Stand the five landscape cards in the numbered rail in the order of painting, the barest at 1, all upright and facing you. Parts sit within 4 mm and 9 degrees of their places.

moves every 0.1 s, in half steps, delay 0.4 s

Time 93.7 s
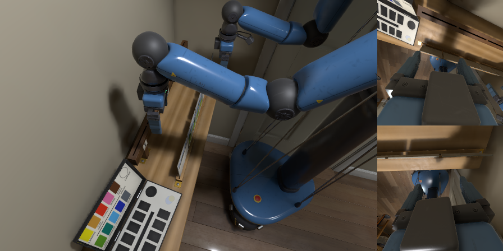C555 R543656440500600500510500599094e621612434 L483628346500600500510500599094e559593335

hold
B501504503
B504516511
B507531521
B509544530
B510552536
B511556538
B511554537
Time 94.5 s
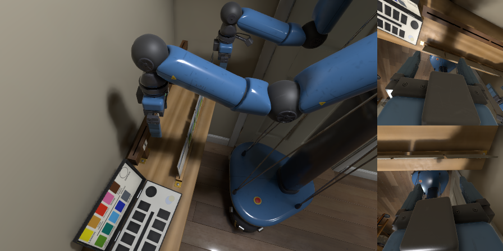C555 R541656435500600499508501600094e620612431 L483628341500600499508501600094e559593331

L504496505 B509546532
B507533524
B504518514
hold
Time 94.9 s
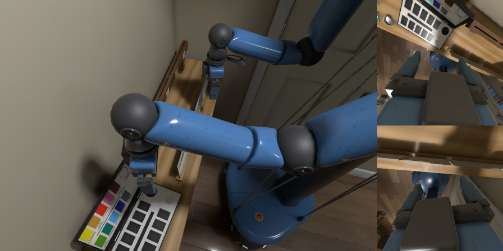C555 R526656394500600501496499600094e605612400 L481629293500600501496499600094e558593294

hold
hold
hold
hold
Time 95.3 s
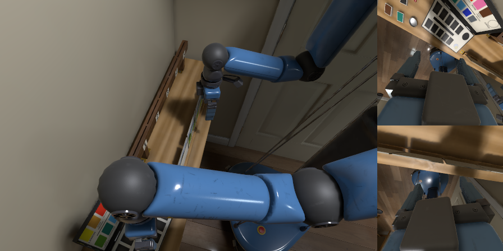C555 R523655378500600501491499600094e601612389 L483629275500600501491499600094e559593280

hold
hold
hold
hold
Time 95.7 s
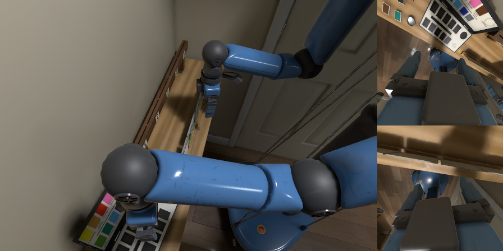C555 R523656382500600500491500600094e601612390 L483628279500600500491500600094e559593281

hold
R503500521500492500497
R507502542500482500492
R509502560500472500500
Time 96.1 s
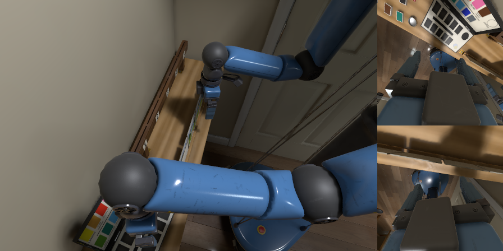C555 R523656380500600500491500600094e601612389 L483628277500600500491500600094e559593280

R511502575500466500486
R511504583500464500500
R511504583500464500495
R511504583503462500500
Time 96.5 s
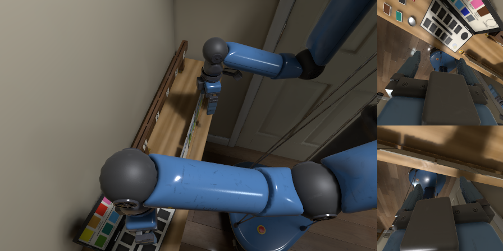C555 R524656389500600500478500598087e603612390 L483628278500600500491500600094e559593281

R511504583503462500495
R509504582500464500500
R509502582500464500494
R511502583503464500500
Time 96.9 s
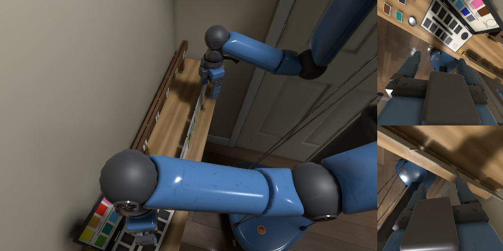C555 R527657405500600499455501590075e604612390 L483628278500600500491500600094e559593280

R511504583503464500495
R511504583503464500500
R511504583502462499495
R511504583500462500500
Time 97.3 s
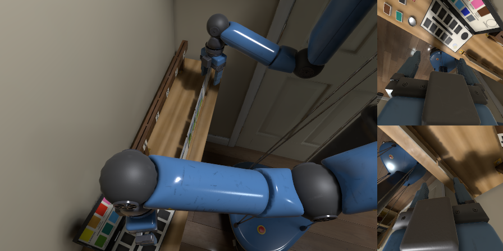C555 R529658423500600499432501574064e602612391 L483628277500600500491500600094e559593281

R509504582500464500495
R511506577503464500500
R510512570503466500500
R508534549500478500500
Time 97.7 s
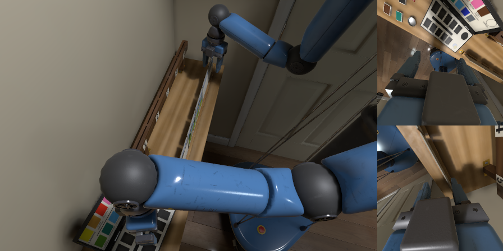C555 R532659443500600499413500549054e596611397 L483628278500600500491500600094e559593281

R506554526500490500500
R505558509
R503548500
R502528499
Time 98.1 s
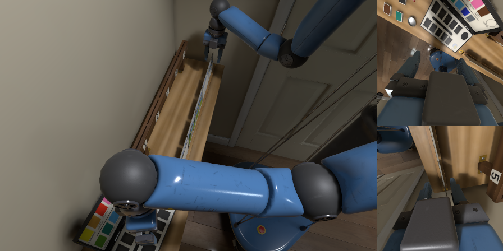C555 R534663458500600499404500528049e592610403 L483628278500600500491500600094e559593281

R502512499
hold
hold
R500500500
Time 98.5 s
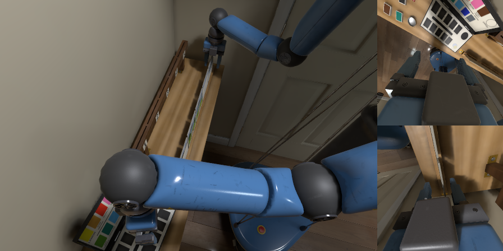C555 R535673459500600499404500526049e592610403 L483628278500600500491500600094e559593281

R500500500
hold
hold
hold
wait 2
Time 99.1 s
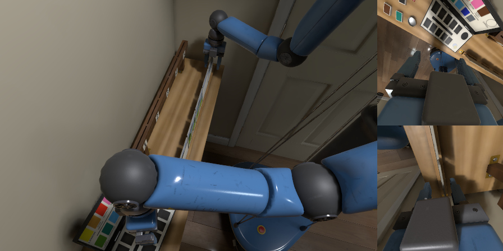C555 R535674459500600500404500526049e592610403 L483628278500600500491500600094e559593281

R499498498
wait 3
R500500500500498500481
R498502501502498499460
R498502501503498500460
R498500501501498502460
R500498500500500500465
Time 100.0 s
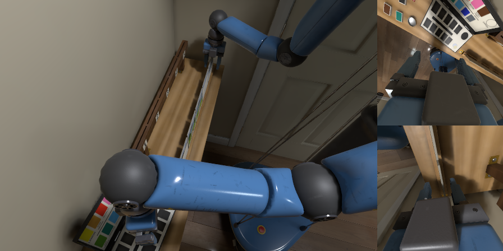C555 R535674459500600500403500526049e592610403 L483628278500600500491500600094e559593281

hold
hold
R500496500
R500478500
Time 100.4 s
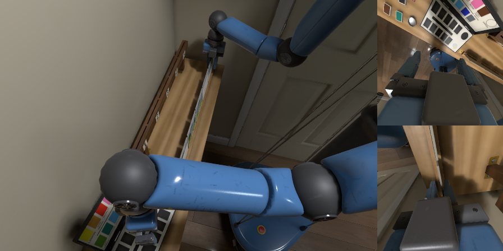C555 R535674459500600501403500525007e592610403 L483628278500600500491500600094e559593281

R496456501
R474442506
R450438506
R437442488
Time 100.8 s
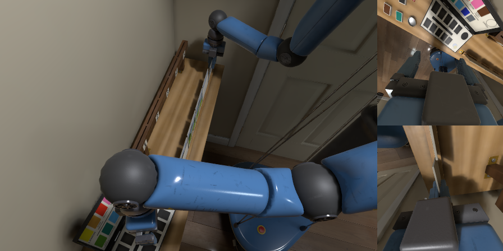C555 R535672459500600501403500525007e592610403 L483628278500600500491500600094e559593281

R433450462
R441462437502500499500
R450470419503500500500
R454474413503500500500
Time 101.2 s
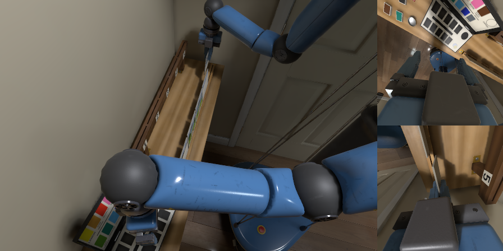C555 R527661460500600501403500525007e588609406 L483628278500600500491500600094e559593281

R457474413503500500500
R454476416
R453476414502500499500
R453476414502500499500
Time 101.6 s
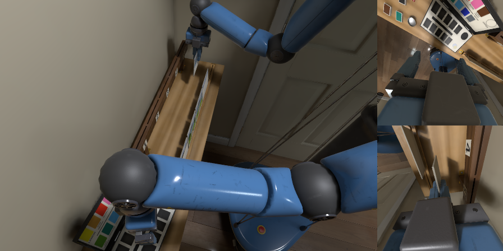C555 R514653445501600503403500525007e582608405 L483628278500600500491500600094e559593281

R454476416502500499500
R453476414
R451478418503500500500
R444484440
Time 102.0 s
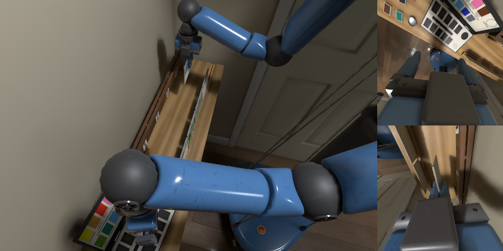C555 R504647426502600505403500525007e578607400 L483628278500600500491500600094e559593281

R437490467
R441498493
R453504506
R471504509
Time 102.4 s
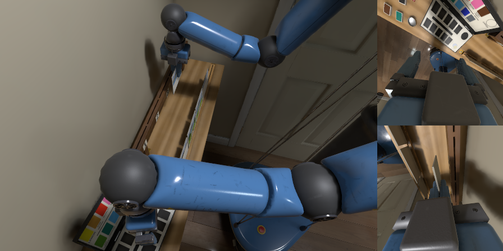C555 R491642408502600508403500525007e567603394 L483628277500600500491500600094e559593281

R487500503
R496498501
hold
hold
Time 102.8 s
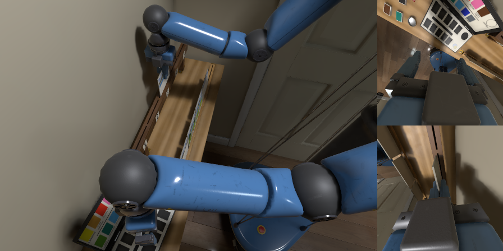C555 R480643407502600507403501525007e558598395 L482628278500600500491500600094e559593281

hold
hold
R508504501
R513508500
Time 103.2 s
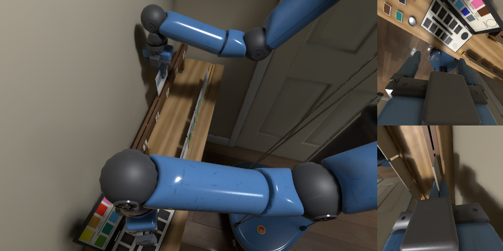C555 R480643407502600507403500525007e557598395 L483628277500600500491500600094e559593281

R508508501500502500500
R500506500
R496506501
R493506501
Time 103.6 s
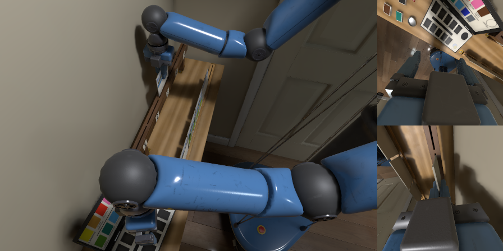C555 R481644407502600507403500525007e558599395 L483628278500600500491500600094e559593281

R495508497
R498510494
R499516496498500501500
R500518500496500501500
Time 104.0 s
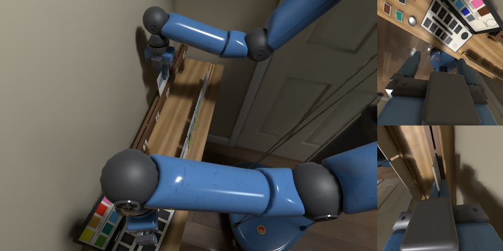C555 R481644408502600506403500526007e558598395 L483628278500600500491500600094e559593281

R502510506491500502500
R504508507490500503500
hold
hold
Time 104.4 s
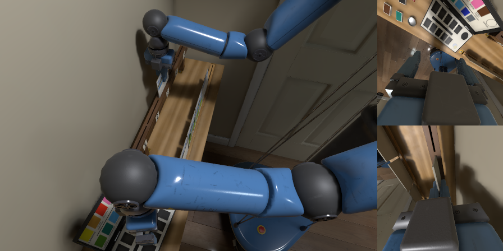C555 R480647407502600505403500526007e558599395 L483628278500600500491500600094e559593281

R500500500500500500500
hold
hold
hold
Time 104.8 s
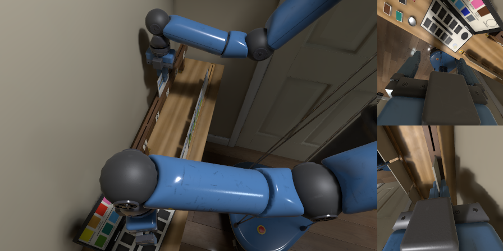C555 R481648408500600500403500526007e559599397 L483628278500600500491500600094e559593280

R501500502
R501502502
hold
hold
R501502502499500498527
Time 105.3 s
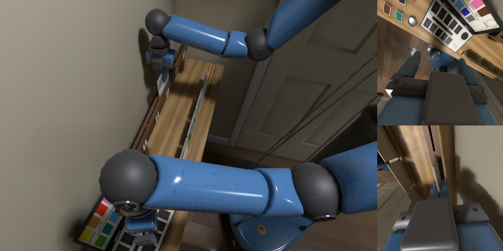C555 R481648408500600501403500526007e559599397 L483628277500600500491500600094e559593281

hold
hold
hold
hold
hold
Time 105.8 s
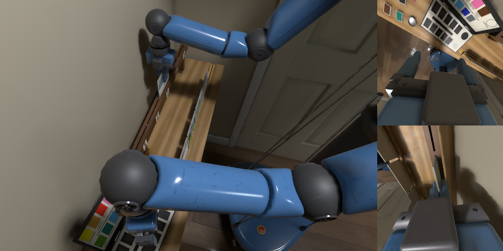C555 R481648408500600500403500526007e559599397 L483628277500600500491500600094e559593281

hold
hold
R502488499
R502468499
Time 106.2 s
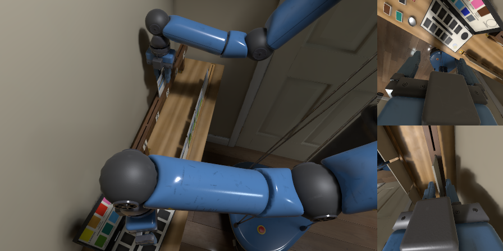C555 R481648408501600500403501526034e559599397 L483628278500600500491500600094e559593281

R500448500501498502500
R500436500502498506500
R513442497502500511500
R535464491503500513500
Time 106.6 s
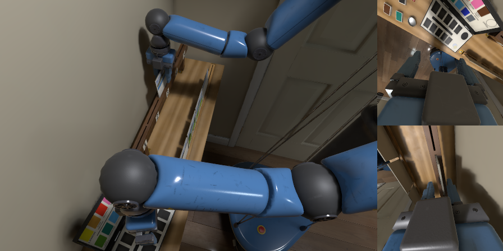C555 R481647408501600500403501526034e559599397 L483628278500600500491500600094e559593281

R556492486503500513500
R574518482
R581542481500500500500
R577560482499500493500
